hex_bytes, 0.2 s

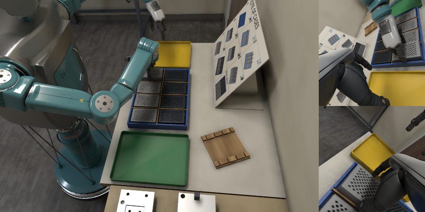R -103 774 854, -5 100 -5, 10 6 99, 42, tips 14 8 125, 15 85 125, 6 45 63. L -62 668 994, 0 100 0, -56 0 83, 51, tips 15 -1 124, 15 -92 126, 6 -43 74. Base. Camera 826, -6 76 64, 100 8 0

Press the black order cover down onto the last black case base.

8047F88267977B1800B82800800800800800800800800800800800800800800800763800800800800800800800800800800800800
